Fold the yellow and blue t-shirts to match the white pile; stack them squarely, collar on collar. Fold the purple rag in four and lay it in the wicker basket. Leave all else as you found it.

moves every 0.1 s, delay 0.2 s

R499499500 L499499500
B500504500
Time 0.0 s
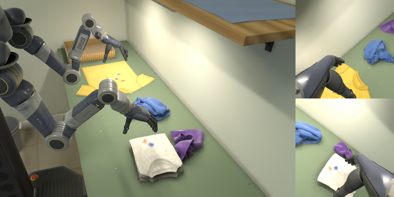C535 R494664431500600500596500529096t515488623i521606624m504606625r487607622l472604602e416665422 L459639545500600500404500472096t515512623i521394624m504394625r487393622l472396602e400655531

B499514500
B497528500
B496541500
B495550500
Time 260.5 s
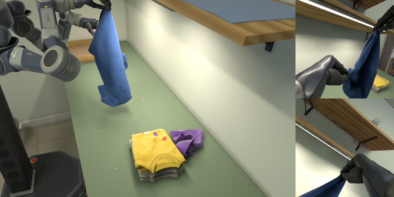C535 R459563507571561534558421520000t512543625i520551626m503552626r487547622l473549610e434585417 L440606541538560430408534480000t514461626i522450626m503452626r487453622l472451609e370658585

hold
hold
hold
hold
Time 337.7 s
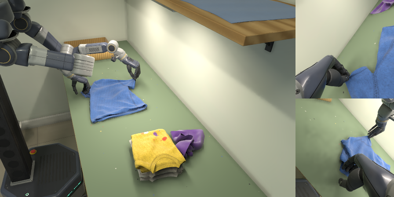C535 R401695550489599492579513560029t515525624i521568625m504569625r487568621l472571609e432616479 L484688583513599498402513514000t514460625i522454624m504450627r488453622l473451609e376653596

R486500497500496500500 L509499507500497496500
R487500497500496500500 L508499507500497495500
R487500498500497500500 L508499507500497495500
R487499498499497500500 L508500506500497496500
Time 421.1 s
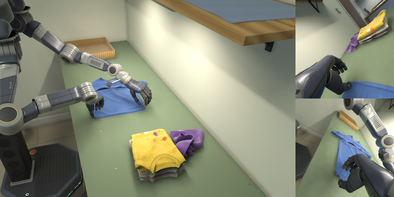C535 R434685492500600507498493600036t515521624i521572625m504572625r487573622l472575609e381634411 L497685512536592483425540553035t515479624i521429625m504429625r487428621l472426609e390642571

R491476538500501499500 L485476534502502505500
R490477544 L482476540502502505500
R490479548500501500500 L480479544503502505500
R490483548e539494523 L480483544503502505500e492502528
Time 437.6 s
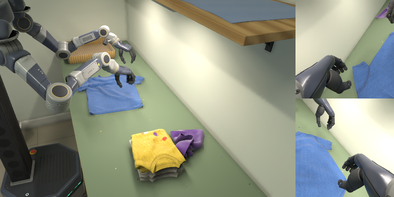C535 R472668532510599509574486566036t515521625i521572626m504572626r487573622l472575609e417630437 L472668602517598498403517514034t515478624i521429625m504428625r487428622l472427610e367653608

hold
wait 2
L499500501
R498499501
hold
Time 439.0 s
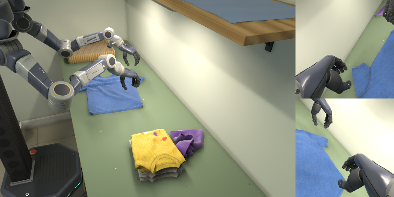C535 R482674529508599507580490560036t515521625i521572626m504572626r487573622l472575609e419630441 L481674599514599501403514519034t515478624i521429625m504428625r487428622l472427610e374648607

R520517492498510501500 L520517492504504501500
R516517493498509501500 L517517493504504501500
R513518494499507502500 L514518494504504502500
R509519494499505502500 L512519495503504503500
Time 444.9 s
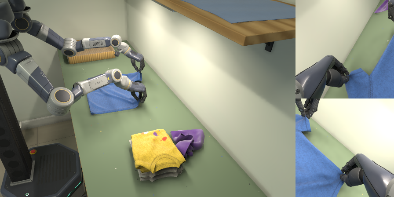C535 R492687521517598508589481542000t515538625i522550626m503549625r487547622l472549610e414639442 L489678592521598503403520517000t514462625i521449625m503451626r487453622l472451609e377648603

R491496497502500496500 L481488495498495496500
R491497497501500496500 L479490494498495496500
R491497498502500496500 L478490494498496496500
R491496497502500497500 L477491494498496497500
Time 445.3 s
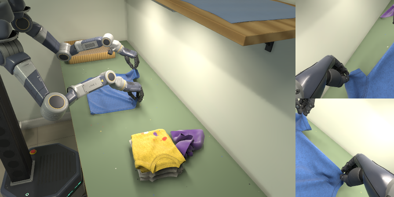C535 R488686520525596511587473541000t515538625i522550626m503549625r487547622l472549610e408643438 L481673590528596502404527508000t514462625i521449625m503451626r487453622l472451609e368655602

R490497497502500497500 L477491494499496497500
R490498497501500496500 L477493493499496496500
R490498497501500496500 L476494493498496496500
R490498497502500497500 L476495494498496497500
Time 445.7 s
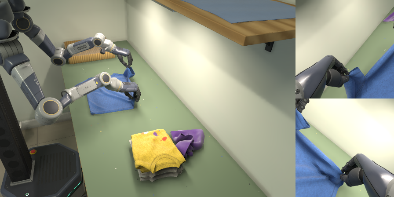C535 R485685519530594514585467540000t515538625i522550626m503549625r487547622l472549610e402647436 L471669587533594502406533502000t514461625i521449625m503451626r487453622l472451609e359662598

R490499498502500497500 L477497494499496497500
R490500497501500497500 L477500493500495497500
R490500497501500497500 L477503493500495497500
R491501497502500497500e486507498 L477505493500496496500
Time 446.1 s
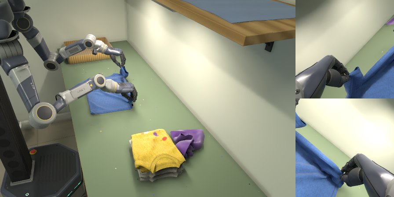C535 R481684518534593516584462539000t515538625i522550626m503549625r487547622l472549610e395652435 L461668584538592503408538494000t514461625i521449625m503451626r487453622l472451609e349668592

R490502497502500497500e486507498 L477507493500496496500
R490503497501500497500e484508499 L477509493500496497500
R490503497501500497500e483509501 L478511493501496497500
R490504497501500497500e483508501 L479512494501495497500
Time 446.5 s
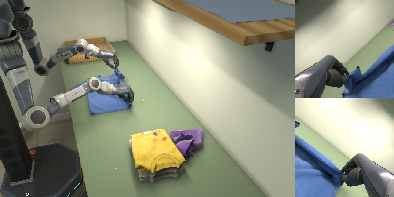C535 R477685517539590518582457538000t515538625i522550626m503549625r487547622l472549610e388655434 L451671581543590505411543488000t514461625i521449625m503451626r487453622l472451609e336672582

R491504497502500497500 L481513494501495497500
R491504498502500497500 L483514494500496497500
R491505498501500497500 L484516495500496498500
R492507498501500498500 L486518497501496498500
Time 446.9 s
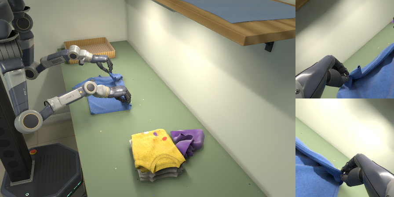C535 R473687516543588520580452537000t515538625i522550626m503549625r487547622l472549610e380659435 L443677579547588509414547483000t514461625i521449625m503451626r487453622l472451609e323672572

R493507498501500498500 L488519497501497498500
R494506498501500498500 L490517498500497499500
R495505499 L493512498
L496506498500499499500
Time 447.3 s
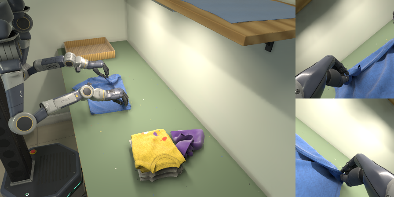C535 R470690515546586522578449536000t515538625i522550626m503549625r487547622l472549610e373662437 L438684578548587513416550478000t514461625i521449625m503451626r487453622l472451609e314670564

R498500500 L498502500
L499500500500500500500
hold
R499500500500500499500
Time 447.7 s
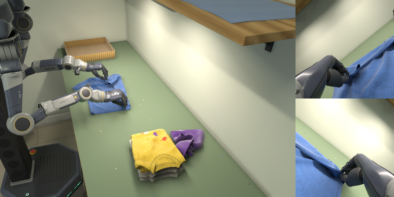C535 R470691515546586522578449536000t515538625i522550626m503549625r487547622l472549610e372662437 L437686577548587513416550478000t514461625i521449625m503451626r487453622l472451609e313670563

hold
hold
R500499500 L499501500
R501500501 L499503500
R502502501 L498505500
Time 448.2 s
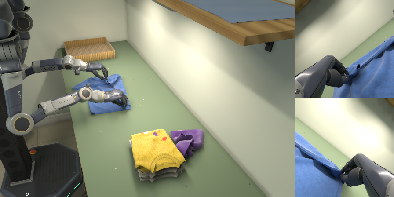C535 R470691515547586522577448536000t515538625i522550626m503549625r487547622l472549610e371662437 L437686577548587513416550478000t514461625i521449625m503451626r487453622l472451609e313670563

R502502501 L497506500
R502502501 L497506500
R503502501 L498506500
R502502501 L498505500
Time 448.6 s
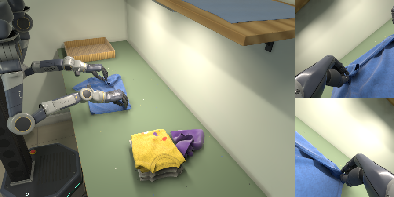C535 R471692515547586522577448536000t515538625i522550626m503549625r487547622l472549610e372663438 L436689577548587513416550478000t514461625i521449625m503451626r487453622l472451609e312669562

R501501501 L499504500
R500500501 L499502500
hold
hold
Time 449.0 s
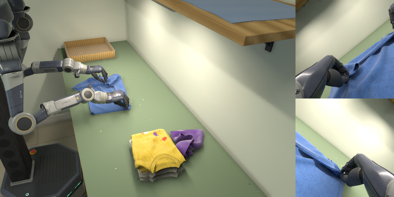C535 R472693515547586522577448536000t515538625i522550626m503549625r487547622l472549610e373663439 L436691577548587513416550478000t514461625i521449625m503451626r487453622l472451609e311669562

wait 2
Rt501510496i498496498m501501499r500505500l499504500 Lt502490496i500503498m501500498r500495500l499496501
Rt500499499i499509501m501510500r500513500l499510500 Lt502502499i500492500m501490500r499485501l499489501
Rt500491500i499514500m501513500r500515500l499517501 Lt501511499i500486500m501482501r500484501l500483500
Rt500489500i500516500m500515500r501510500l500512500 Lt501513500i500486500m501484500r501490499l501485500
Ri500509499m500509500r500508500 Lm500491499r501492499l501492499
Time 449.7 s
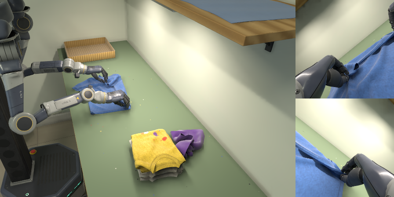C535 R472693515547586522577448536001t515538624i521555626m504554625r487555622l471556610e373663439 L436691577548587513416550478001t515461624i521445625m504446625r487444622l471444610e311669562

Rt500496500l501504499 Li500497500m500498499l501496500
Ri500499500 Lt500501500
Rr500501500 Lr500499500
hold
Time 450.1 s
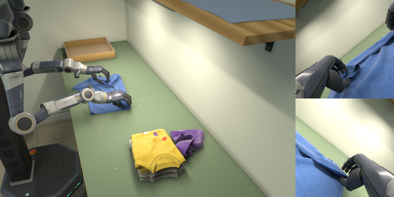C535 R472693515547586522577448536023t515528624i521566625m504566625r487565622l472566609e373663439 L436691577548587513416550478025t515473624i521433625m504433625r488433622l472432609e311669562

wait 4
R498498500t500496501i500504500m500503501r500504500l501504500 L498498500t500503500i500497500m500497500r500497500l500497500
R497495499499500501500 L496495499500500501500
R494492498499500502500t500497500m500503500l500503500 L493492498499500502500
R490489498499500503500 L490488497499500503500
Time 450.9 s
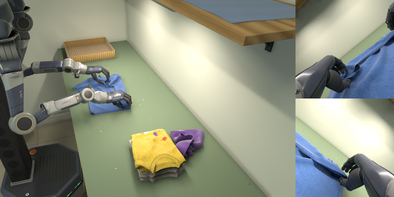C535 R472692515547586522578449536026t515526625i521567626m504567625r487568622l472570609e373662438 L435691577548587513416550478027t515474624i521432625m504432625r488432622l473430610e311669561

R487485496497500505500 L485485498499502506500
R484482496496499508500 L481482499498504509500
R478479495495498510500 L476478499498505511500
R473477494495498511500 L471475499497506512500
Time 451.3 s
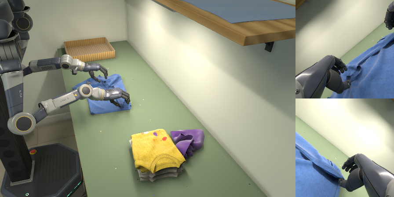C535 R467687514541589519581455538030t515524624i521569626m504569625r487570622l472572609e377658431 L430685576542590511412543479030t515476624i521431625m504431625r487430622l473428610e310669562

R469480493495498511500e515479481 L468479497497507513500
R468485492494498511500e512481484 L467485496498508513500e505502500
R470492492494498510500e506486489 L468492494499509512500e500499496
R471497493495499509500e501491492 L469498492500511510500
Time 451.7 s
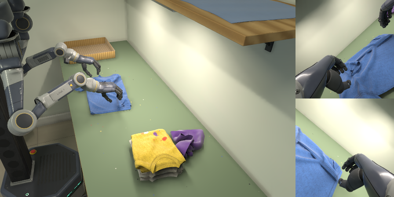C535 R455678510525596513586472543030t515524624i521569626m504569625r487570622l472572609e383649423 L417676574525597504404526487031t515476624i521431625m504431625r487430622l473428610e310669562

R471501493496499508500e499492492 L470501491500513508500
R471502492496499508500e497493492 L469502491500513508500
R471504492496499508500 L468503491500512508500
R472506493495498508500 L469504491500512508500
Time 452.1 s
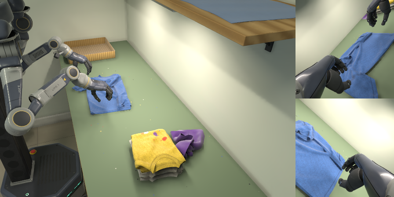C535 R441678507512599506587486546030t515524624i521569626m504569625r487570622l472572609e382645419 L403675571512599501401512504031t515476624i521431625m504431625r487430622l473428610e306667559

R477506494496499506500 L475505493500510507500
R483505496498499505500 L482504495500507505500
R490503498499499503500 L490502497
L496501499500501501500
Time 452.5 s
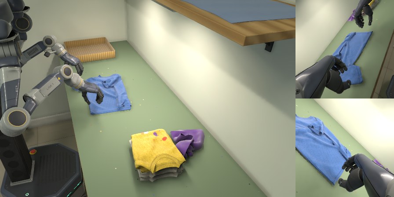C535 R430680503502600501588498548030t515524624i521569626m504569625r487570622l472572609e380644417 L390677567501600500402501520031t515476624i521431625m504431625r487430622l473428610e301664556

hold
hold
hold
hold
